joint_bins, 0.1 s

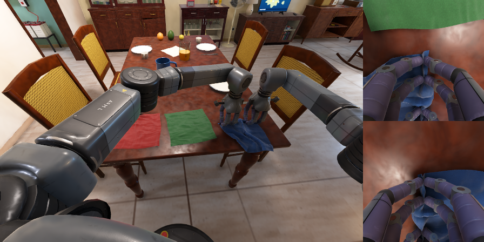R joints 82 16 -89 36 -93 82 -10, 797 -127 789, 1 0 -100, -87 -49 -1, 0, tips 22 -9 177, 22 10 177, -22 10 177, -22 -9 177. L joints 86 12 -100 48 -86 79 63, 733 1 789, 1 0 -100, 89 45 1, 0, tips 22 8 178, 22 -11 177, -22 -8 177, -22 11 177. Torso joints 551. Camera 123 29 1374, 65 25 -72, 36 -93 0

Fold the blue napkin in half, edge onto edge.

130 130 128 133 128 130 130 0 128 131 127 128 124 127 128 125 127 128 132 127 130 130 129 131 128 130 130 0 128 128 128 128 128 128 128 128 128 128 128 128 128
